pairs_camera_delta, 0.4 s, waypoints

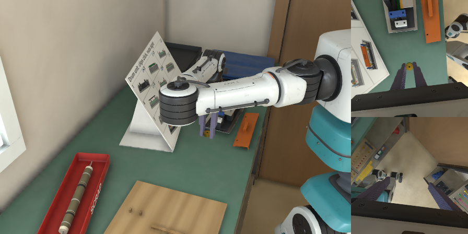R 785 -261 1236, -1 83 55, 96 -15 23, 128. L 105 52 1197, -1 83 56, 92 23 -32, 22. Base. Camera 782, 1 -83 -55

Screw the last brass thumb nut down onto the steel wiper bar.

R: position x=+0 y=+0 z=+1 | L: position x=+40 y=-55 z=+45 rotation rx=+0.2 ry=-31.5 rz=-21.3 grip=-22 | base forward=+0 left=+0 turn_left=+0.0
